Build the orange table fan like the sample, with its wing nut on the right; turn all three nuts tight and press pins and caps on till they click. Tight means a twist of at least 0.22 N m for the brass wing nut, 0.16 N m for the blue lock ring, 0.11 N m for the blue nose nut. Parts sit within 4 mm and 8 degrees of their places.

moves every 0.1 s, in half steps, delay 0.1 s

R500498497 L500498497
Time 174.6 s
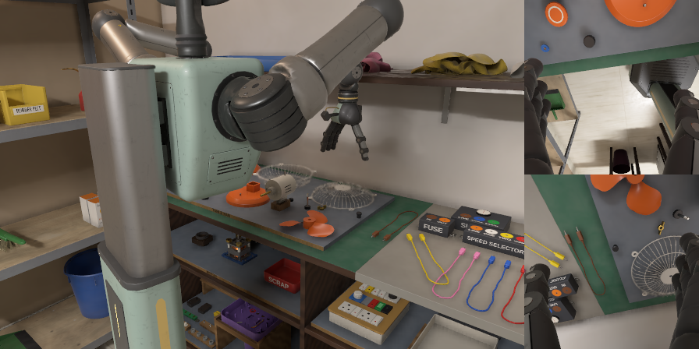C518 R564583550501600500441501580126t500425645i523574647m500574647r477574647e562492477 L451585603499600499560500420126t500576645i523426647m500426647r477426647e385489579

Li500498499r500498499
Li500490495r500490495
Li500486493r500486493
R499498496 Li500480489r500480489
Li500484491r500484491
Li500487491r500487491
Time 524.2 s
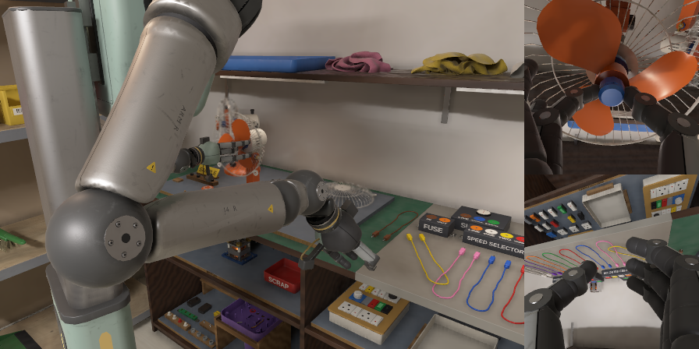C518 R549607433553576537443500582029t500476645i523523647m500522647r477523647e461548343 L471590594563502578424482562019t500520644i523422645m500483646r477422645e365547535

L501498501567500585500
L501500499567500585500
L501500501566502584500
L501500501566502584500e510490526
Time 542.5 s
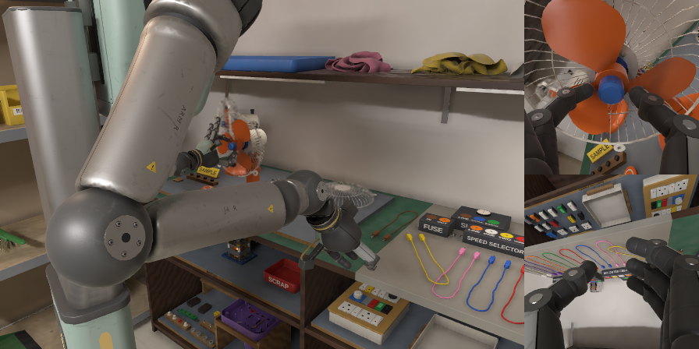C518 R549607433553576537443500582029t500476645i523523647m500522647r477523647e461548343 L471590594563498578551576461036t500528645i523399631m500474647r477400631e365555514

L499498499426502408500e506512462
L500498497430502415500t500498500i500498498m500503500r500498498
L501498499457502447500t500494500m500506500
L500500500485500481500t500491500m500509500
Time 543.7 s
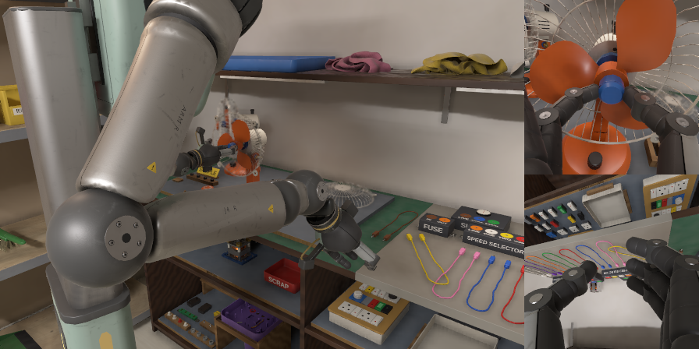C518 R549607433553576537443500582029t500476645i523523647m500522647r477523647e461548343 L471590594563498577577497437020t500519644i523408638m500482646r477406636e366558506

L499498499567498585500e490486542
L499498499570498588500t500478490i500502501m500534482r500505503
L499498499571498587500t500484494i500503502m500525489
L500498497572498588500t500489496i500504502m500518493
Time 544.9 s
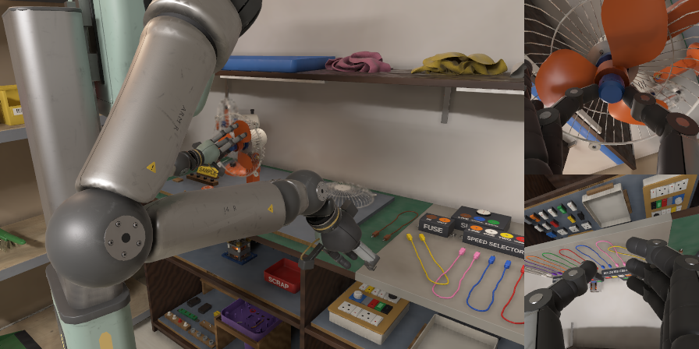C518 R549607433553576537443500582029t500476645i523523647m500522647r477523647e461548343 L471590594564497577448572546019t500519644i523418644m500482646r477419644e365551527

L503500500570496588500i500499499
L503500500571498590500i500502500
L501502501571498590500
L501502501570496588500i500503501
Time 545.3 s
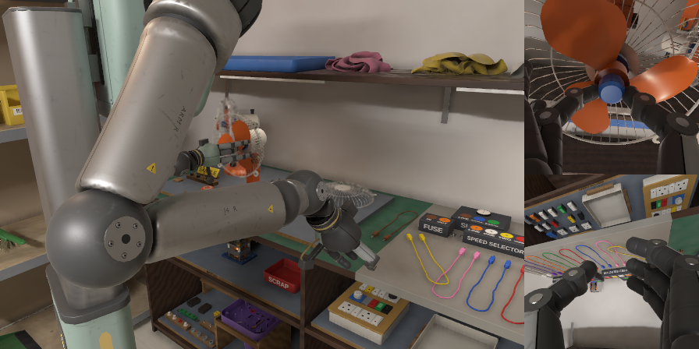C518 R549607433553576537443500582029t500476645i523523647m500522647r477523647e461549343 L471590594564498577423496563019t500519644i523418644m500482646r477422645e366549533

L501502501570496588500
L501500501570498588500e510490526
L500500503570498588500
L500500503567498582500
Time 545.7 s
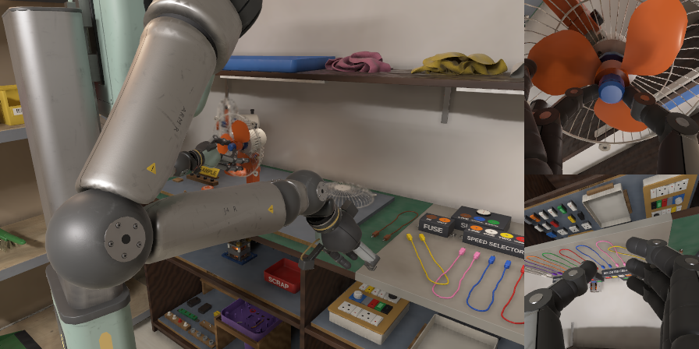C518 R549607432553576537443500582029t500476645i523523647m500522647r477523647e461548343 L471590594563498577450423539019t500519644i523421644m500482646r477422645e368547538

L500500500543498553500t500479491i500502501m500533483
L500500500t500476489i500501501m500536480
hold
hold
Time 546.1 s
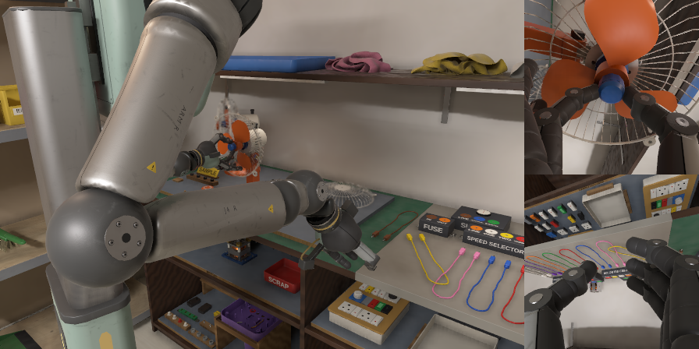C518 R549607433553576537443500582029t500476645i523523647m500522647r477523647e461548343 L471590594563498577484402510019t500519644i523422645m500482646r477422645e369546540

L500500500513500518500
L500500500526500531500
L500500500520500525500
hold
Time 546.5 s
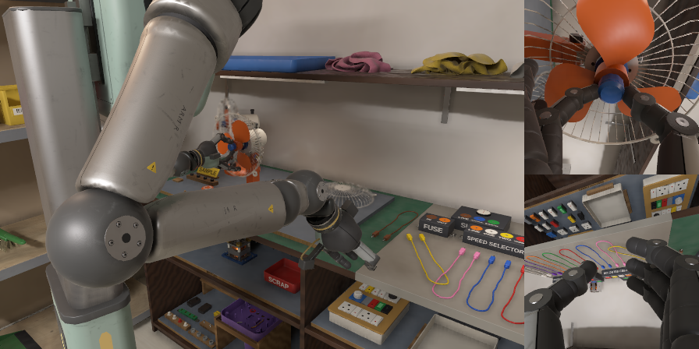C518 R549607433553576537443500582029t500476645i523523647m500522647r477523647e461548343 L471590594564498577497400500020t500519644i523422645m500482646r477422645e369546541

hold
Lt500482492m500529486
Lt500494498m500511497
Lt500501500m500500501
Lm500499500
hold
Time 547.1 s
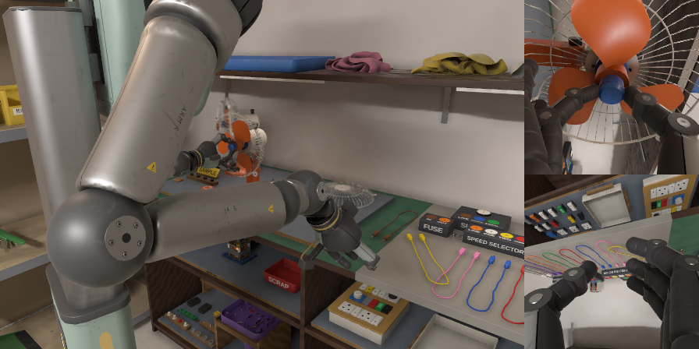C518 R549607433553576537443500582029t500476645i523523647m500522647r477523647e461548343 L471590594564498577499400499022t500521645i523422645m500481647r477422645e369546541

Lt500500499m500499499
Lt500502499m500498499
Lt500506500i500492496m500494500r500492496
Lt500507500i500486492m500493499r500486492
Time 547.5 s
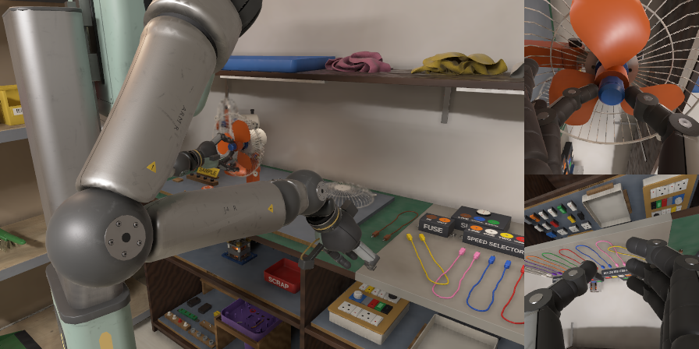C518 R549607433553576537443500582029t500476645i523523647m500522647r477523647e461548343 L471590594564498577499400498026t500522644i523422645m500479647r477422645e369546541

Li500484491m500496500r500486492
Lt500502501i500487491r500487491
Li500488491r500490493
Li500495495r500492495
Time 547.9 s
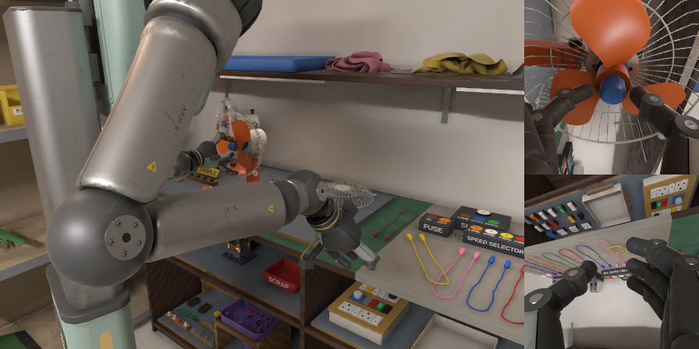C518 R549607433553576537443500582029t500476645i523523647m500522647r477523647e461548343 L471590594564498577499400498037t500528645i523405636m500474646r477407636e369546541

Li500492493r500495497
Li500494495r500495496
hold
L496498496r500496497
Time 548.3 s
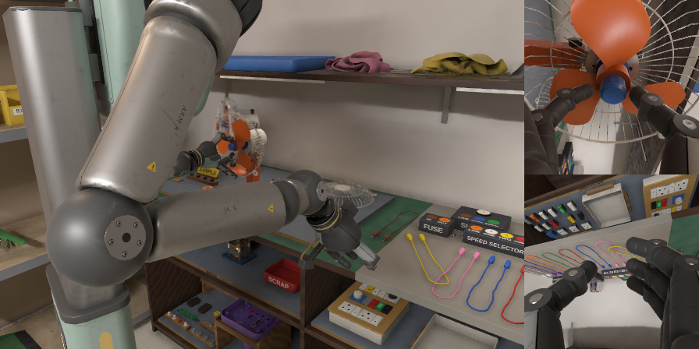C518 R549607433553576537443500582029t500476645i523523647m500522647r477523647e461548343 L471590594564498577499400498036t500528645i523402633m500474646r477400632e369546541

L492498488i500498498
L484500479
L479500474i500499499r500499499
L479498474i500497498
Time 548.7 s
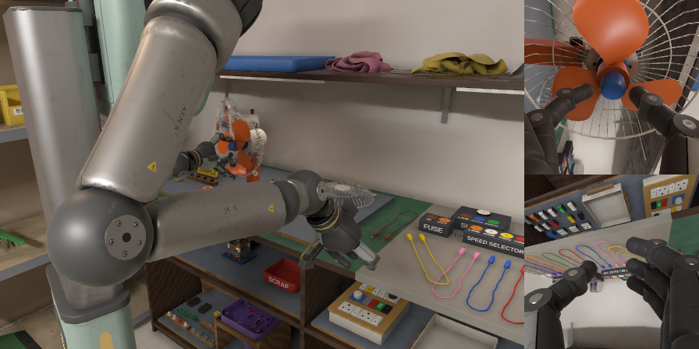C518 R549607433553576537443500582029t500476645i523523647m500522647r477523647e461548343 L469590591564498577499400498036t500528645i523400631m500474646r477397629e367545540

L484498477
L491498487i500498498
hold
hold
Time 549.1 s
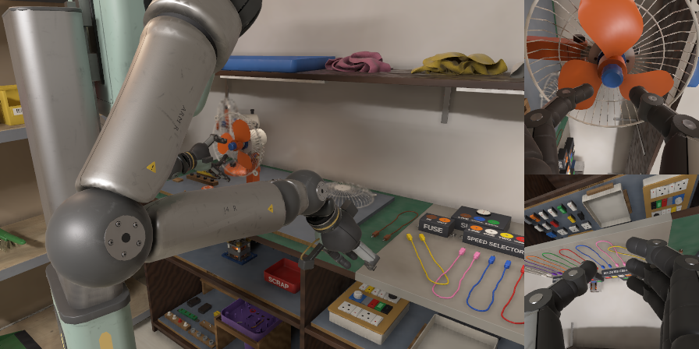C518 R549607433553576537443500582029t500476645i523523647m500522647r477523647e461548343 L466590588564498577499400498036t500528645i523398629m500474646r477397629e366544539

hold
Lt500503501m500498501
L500500497t500514504m500486504
Lt500527504m500469504
Lt500539501m500459500
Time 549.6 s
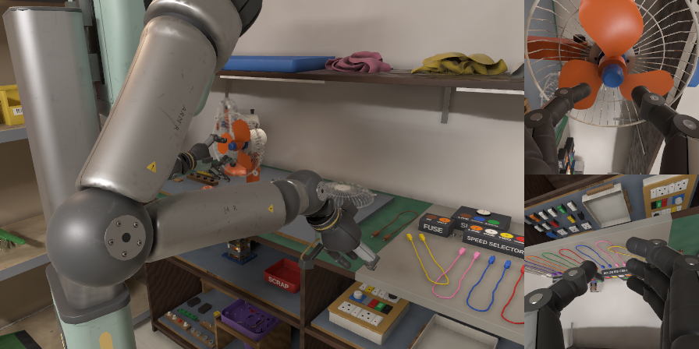C518 R549607433553576537443500582029t500476645i523523647m500522647r477523647e461548343 L466590588564498577499400498049t500533647i523397629m500467649r477397629e366545539

Lt500536497m500464496
Lt500525496
Lt500516496
hold
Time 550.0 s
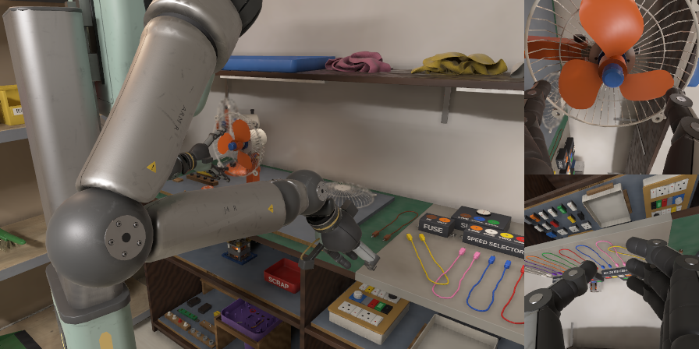C518 R549607433553576537443500582029t500476645i523523647m500522647r477523647e461548343 L466590588564498577499400498126t500571647i523397629m500427647r477397629e366545539

Lm500499500
L490502507499500499500t500498499m500504500
L471510519495500494500t500493499m500508500
L446522533489500491500t500490499m500511500
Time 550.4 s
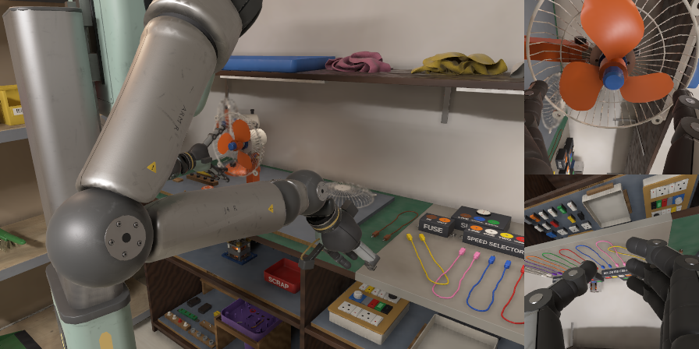C518 R549607433553576537443500582029t500476645i523523647m500522647r477523647e461548343 L463591589564498577497400500124t500572646i523397629m500430647r477397629e365543539

L424532548484500488500t500490500m500511500
L410536555479500486500t500491500m500510500
L407538558478498485500t500492500m500511500e484466518
L410538555477498483500t500493500m500511500
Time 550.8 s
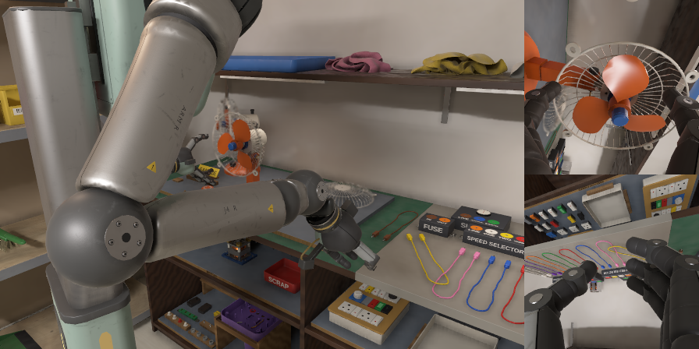C518 R549607433553576537443500582029t500476645i523523647m500522647r477523647e461548343 L445599601564503577488402514101t500561645i523397629m500443647r477397629e360536542

L413536556475498482500t500494500m500511500
L424532548471496480500t500494499m500511497
L439530537464494476500t500493499m500512493
L456524524456492470500t500492500m500509493
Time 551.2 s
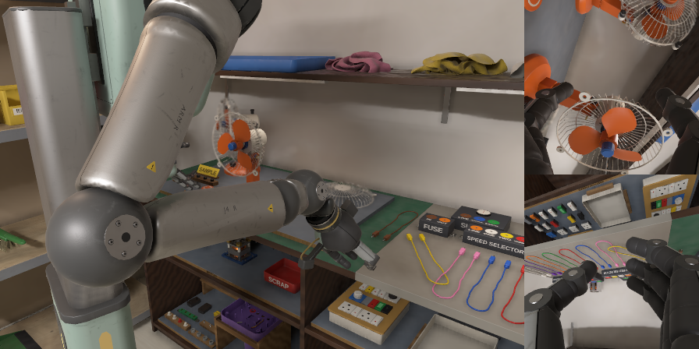C518 R549607433553576537443500582029t500476645i523523647m500522647r477523647e461548343 L430606611564509577475408531083t500555645i523397629m500455646r477397629e359533543

L473520512448490464500t500491500
L487516501444488459500t500491497m500502496
L494514497440484458500t500490493
L497512494438480456500t500491491
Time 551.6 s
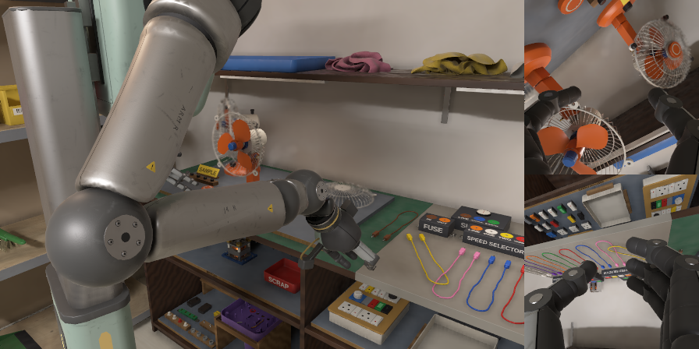C518 R549607433553576537443500582029t500476645i523523647m500522647r477523647e461548343 L425611613562524575446443562064t500544643i523397629m500463638r477397629e356526545

L500512494438478456500t500495501i500502502m500508498r500502501
L499512493440476458500t500501500i500501500m500500499r500500499
L497512494440472458500t500498497m500501500r500499500
L499512496441470459500t500492498i500502502m500509498r500501502e500468521
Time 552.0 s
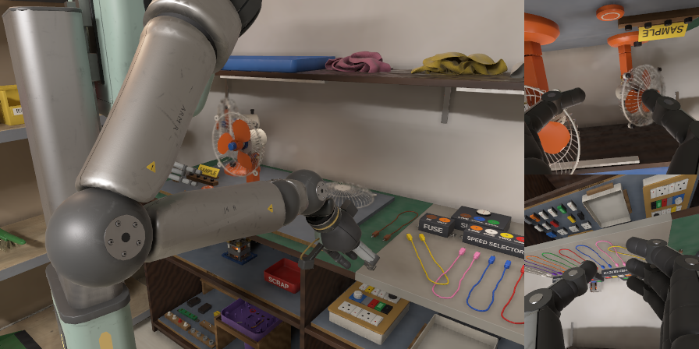C518 R549607433553576537443500582029t500476645i523523647m500522647r477523647e461548343 L424615612558539571424494565057t500540640i523399630m500465637r477398629e354519548

L499514496441468459500t500500497i500498499m500498500r500499500
L499514496442466461500t500501497
L500512494442462461500m500493501
L500510494445460464500
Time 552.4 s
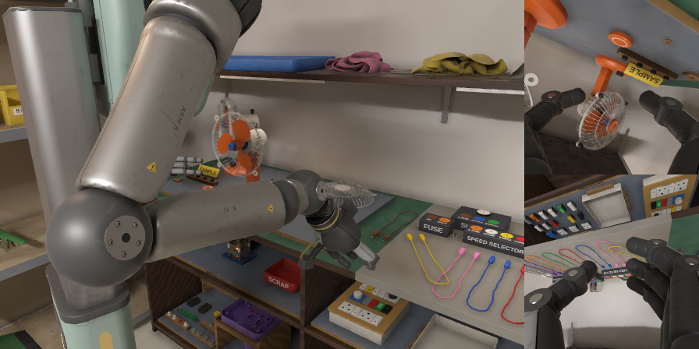C518 R549607433553576537443500582029t500476645i523523647m500522647r477523647e461549343 L424618611554553566416541536055t500537636i523397629m500465637r477397629e354513552

L499512493446458465500t500501500
L499512496446454465500
L499514496445452466500e504478513
L499514496448450469500e504484510
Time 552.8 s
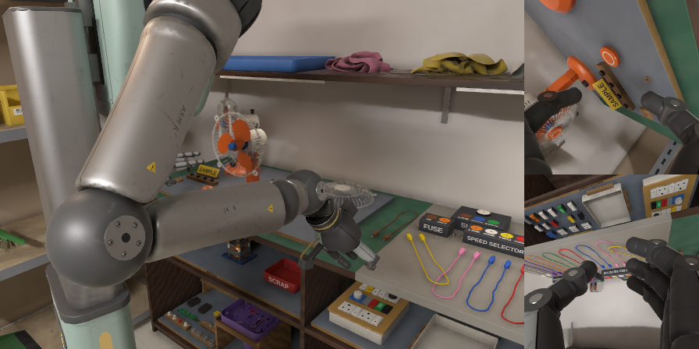C518 R549607433553576537443500582029t500476645i523523647m500522647r477523647e461549343 L423622610548565559427566486058t500539636i523397629m500463637r477397629e354509554

L500512494450448469500e499490501
L500512494452446471500
L497514494452444474500
L497514494453442475500e481534461
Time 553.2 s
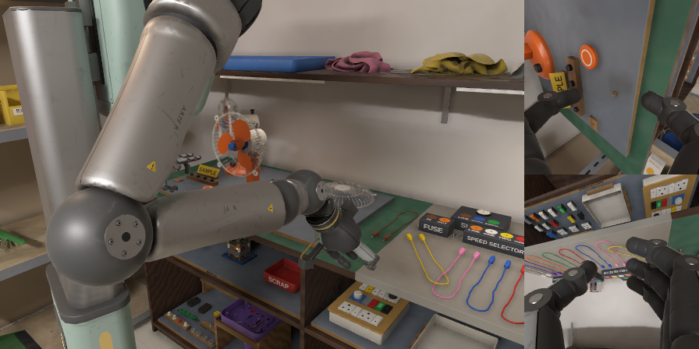C518 R549607433553576537443500582029t500476645i523523647m500522647r477523647e461548343 L423625609541576550457564437058t500538636i523397629m500463637r477397629e353509553

L500512494454440477500e477556442
L499512493456438478500
L499514493458436481500
L503514494460436483500
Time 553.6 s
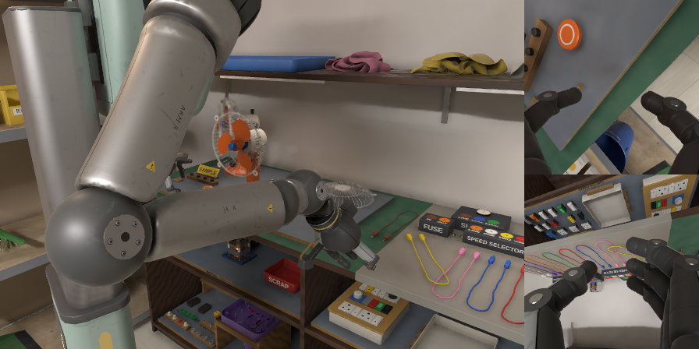C518 R549607433553576537443500582029t500476645i523523647m500522647r477523647e461548343 L422628608534584542497545411058t500538636i523397629m500463637r477397629e350517545

L503514497461434484500e517538498
L506512503462432486500e527538508
L511510512464432490500e536542516
L520504525466430493500e551554521
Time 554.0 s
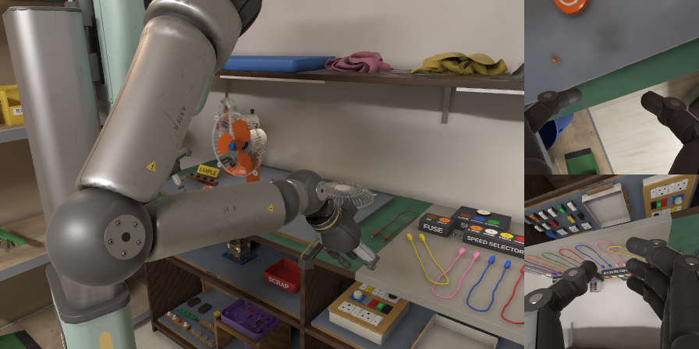C518 R549607433553576537443500582029t500476645i523523647m500522647r477523647e461548343 L423632609525592531546517413058t500538636i523397629m500463637r477397629e354526544

L525500539468428494500e570580512
L532498544471430494500e590584515
L536498546473434497500e599564531
L536494554476436500500e619564529
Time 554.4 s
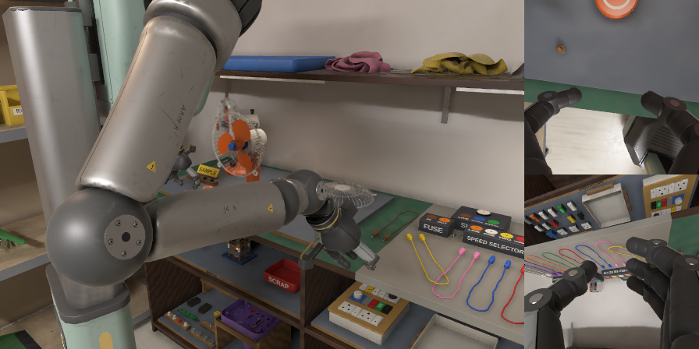C518 R549607433553576537443500582029t500476645i523523647m500522647r477523647e461548343 L429632619515597519587496452058t500538636i523397629m500463637r477397629e374543548

L536492557479434503500e645572519
L539494551479434503500e655552521
L542496551478432506500e640516535
L540496553481430509500e618488544
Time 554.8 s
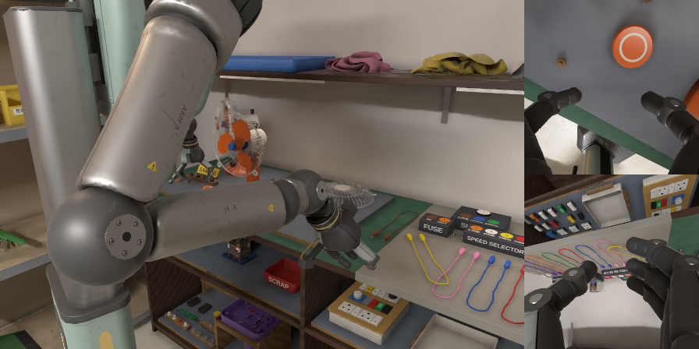C518 R549607433553576536443500582029t500476645i523523647m500522647r477523647e461548343 L436632631506599508600494501058t500538636i523397629m500463637r477397629e404553554

L529494544487440509500e583482535
L518494532491458508500e553484519
L506496516497476506500e527494508
Le507498502
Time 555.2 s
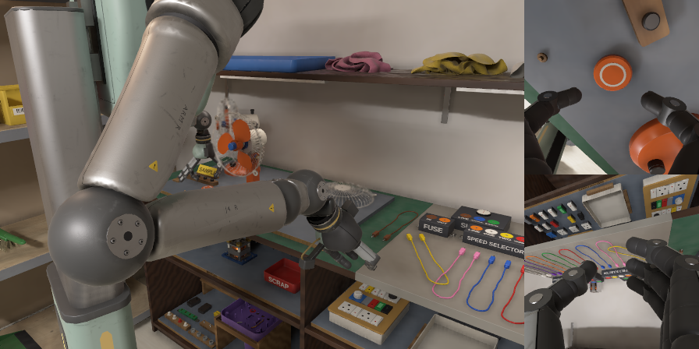C518 R549607433553576536443500582029t500476645i523523647m500522647r477523647e460548343 L442631638500600500594500534058t500538636i523397629m500463637r477397629e418550560

hold
hold
L499512499500502500500e503504497
L500526497e507504496
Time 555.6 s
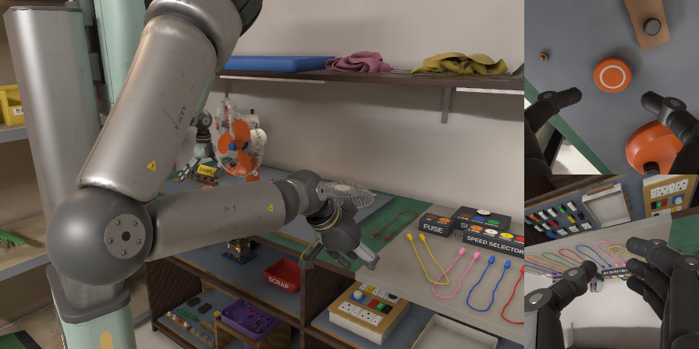C518 R549607433553576536443500582029t500476645i523523647m500522647r477523647e460548343 L441631638500600501594500534058t500538636i523397629m500463637r477397629e417550560

L502540496e510502499
L500548497e511498503
L499540499e511494506
L500524500t500498497m500502498e508492506
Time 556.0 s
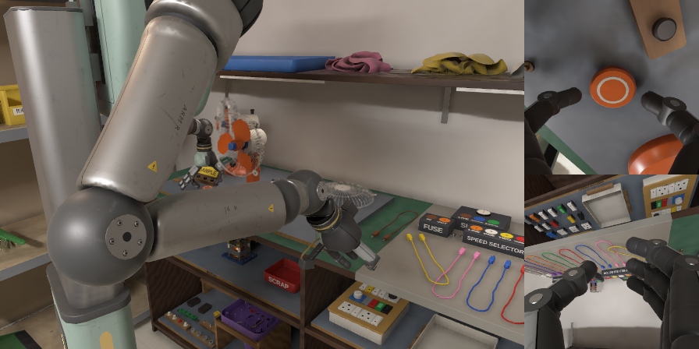C518 R549607433553576536443500582029t500476645i523523647m500522647r477523647e460548343 L441642638500600500594500534058t500538636i523397629m500463637r477397629e420549560

L499514499t500494493m500505494
L499508496t500491493m500509494
L500502497t500490495m500510496
L501500499t500492498m500511498
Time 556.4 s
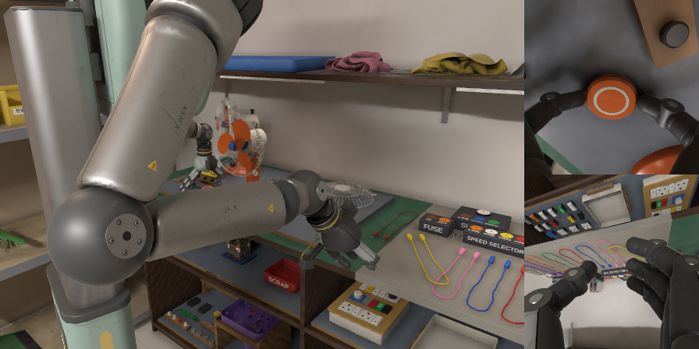C518 R549607433553576536443500582029t500476645i523523647m500522647r477523647e460548343 L441644638500600501594500534044t500531630i523397629m500470632r477397629e421549561

L500500497t500503504i500501501m500503499
L500500497t500497503i500503503m500513495r500503503
L500502497t500489500i500507506m500522490r500506505
Lt500485497i500508506m500522490r500508506
